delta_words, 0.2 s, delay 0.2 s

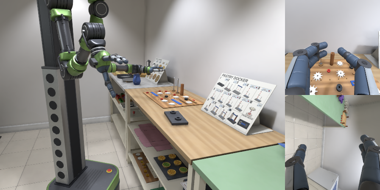R -91 134 718, 57 45 -68, 29 -89 -35, 126, tips 0 -75 146, 12 74 147, -12 74 147. L 169 241 1707, 98 0 20, 20 0 -98, 24, tips 0 21 146, 12 -20 146, -12 -20 146. Base. Camera 482, 0 26 96, 100 -1 0

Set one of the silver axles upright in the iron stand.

R right 5 up 2 away 6 tipaway 0i500500500m500500500 L right 4 down 4 away 5 tipaway 0 open 1t500501500i500500500m500500500 B531578513
